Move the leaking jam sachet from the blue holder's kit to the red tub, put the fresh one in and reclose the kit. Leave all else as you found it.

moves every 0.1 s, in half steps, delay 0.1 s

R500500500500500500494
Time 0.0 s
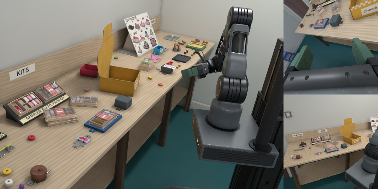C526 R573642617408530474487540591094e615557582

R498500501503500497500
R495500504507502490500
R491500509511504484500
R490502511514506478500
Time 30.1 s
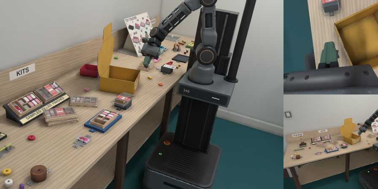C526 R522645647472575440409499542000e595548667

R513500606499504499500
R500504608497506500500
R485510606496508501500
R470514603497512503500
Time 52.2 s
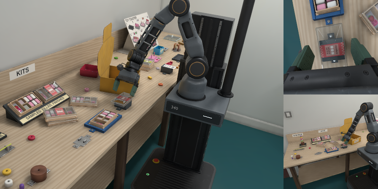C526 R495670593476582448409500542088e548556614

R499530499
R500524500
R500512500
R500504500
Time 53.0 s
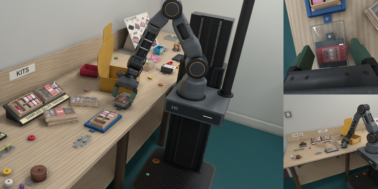C526 R495676593475582449409499542088e543558615

hold
R500500500500500500497
hold
R500500500500500500497
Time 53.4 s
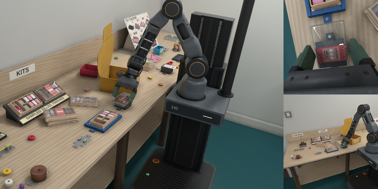C526 R495676593475582449409499542082e543558615

hold
R500498500500500500497
hold
R500500500500500500497
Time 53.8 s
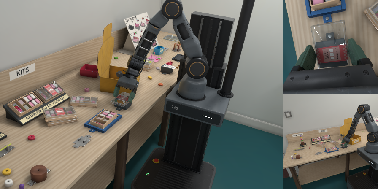C526 R495676593475582449409499542076e544558615

hold
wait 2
R499480496
R496462487
R481470460
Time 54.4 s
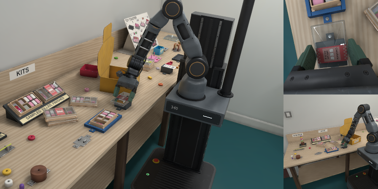C526 R495674593476582449409500542076e545557614

R466488430
R460496414
R458498410499500499500
R457500408
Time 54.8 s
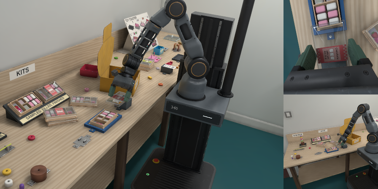C526 R487670577476582449409500542076e544558605

R457500408
R461502413499498501500
R464504421
R470504440500498500500
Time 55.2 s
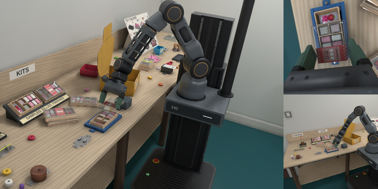C526 R479671558476582448409500542076e539562596

R481502460500498500500
R491500481
hold
hold
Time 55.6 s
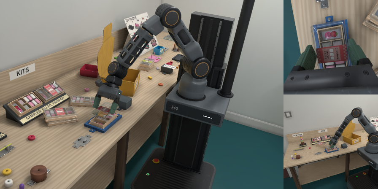C526 R475671550477582448409500541076e537564594

hold
R501506499503500503500
R503510497507498504500
R502514496510498504500
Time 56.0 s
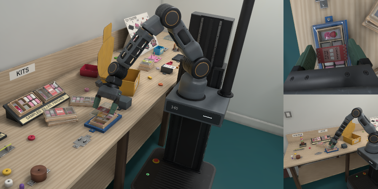C526 R475672550476583450408497540076e537565593

R502514496510500504500
R503514497508500503500
R503512497507500504500
R501514499506500503500
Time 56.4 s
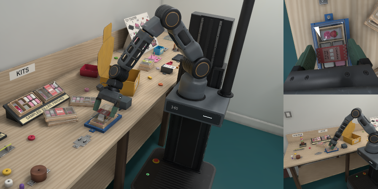C526 R476675550473585455409492540076e537565591

R500514500
R499510501
R499504501
R498500504
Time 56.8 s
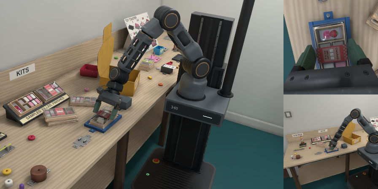C526 R476677550473586456408491539076e536566590

R497500508
R497502506496500496500
R499504501495500491500
R499504501496500490500
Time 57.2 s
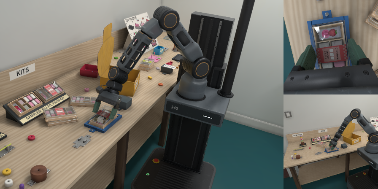C526 R475678551476586455408495540076e535567591

R500504500496500490500
R501504501494500494500
R501506501494500500500
R501506501493500504500
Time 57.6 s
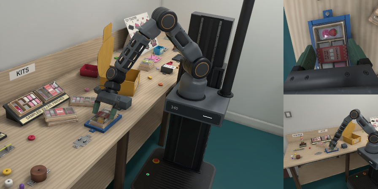C526 R475679551479585451408500540076e533568592

R501504501493500504500
R500504500
R501506499499500501500
hold
